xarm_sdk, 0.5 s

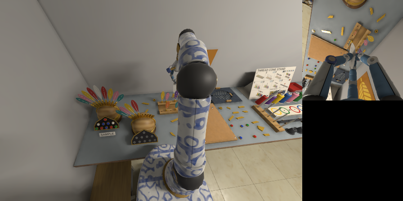R 532 -81 1203, 1 -1 -100, 100 0 1, 0, tips 0 -7 145, 5 4 144, -4 4 145. Base. Camera 18 142 1610, 67 -7 -74, -11 -99 0
arm.set_servo_cartesian([531.8, -81.0, 1203.5, 179.3, 0.4, 90.3])
arm.set_gripper_position(0)
arm.move_thumb(0.0, -6.9, 144.7)
arm.move_index(4.5, 4.3, 144.3)
arm.move_middle(-4.4, 3.8, 144.9)
base.move(0.0, 0.0, 0.0)

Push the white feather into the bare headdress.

arm.set_servo_cartesian([504.0, 37.0, 1195.8, 179.3, 0.3, 90.3])
arm.set_gripper_position(357)
arm.move_thumb(0.0, 30.8, 110.0)
arm.move_index(-35.5, -20.7, 90.3)
arm.move_middle(35.1, -20.2, 89.7)
base.move(-0.1, 0.0, 0.0)
